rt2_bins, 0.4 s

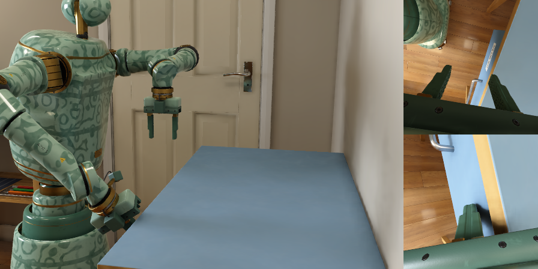R 472 -471 737, 51 41 -75, 83 0 56, 0. L 406 -52 897, 0 1 -100, 100 1 0, 66. Base. Camera 827 -1508 1217, -19 96 -21, 98 20 1

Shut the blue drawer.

0 130 128 128 128 128 128 255 128 128 128 128 128 128 103 128 128 128
